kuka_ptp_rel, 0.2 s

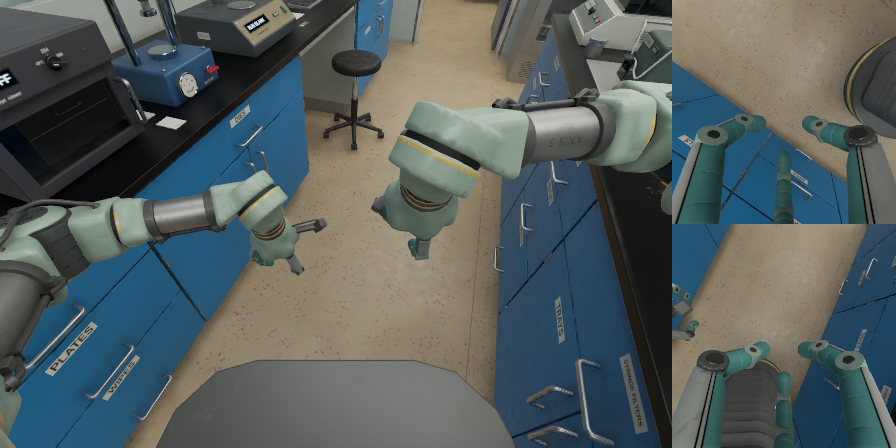R joints 96 30 -88 132 -150 126 -10, 440 -120 1000, 41 -11 -91, -40 -91 -7, 38, tips 0 -27 146, 23 14 147, -23 14 147. L joints 69 31 -85 105 -152 99 -94, 512 114 812, 23 -4 -97, -72 -68 -14, 48, tips 0 32 146, 28 -16 147, -28 -16 146. Torso joints 351. Base. Head 0 48. Camera 105 0 1383, 66 0 -75, 0 -100 0

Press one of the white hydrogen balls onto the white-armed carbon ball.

R: GRIP(38.3)
L: PTP_REL {A1 -6.60, A2 0.11, A3 2.69, A4 -5.29, A5 -0.18, A6 -4.97, A7 9.43}
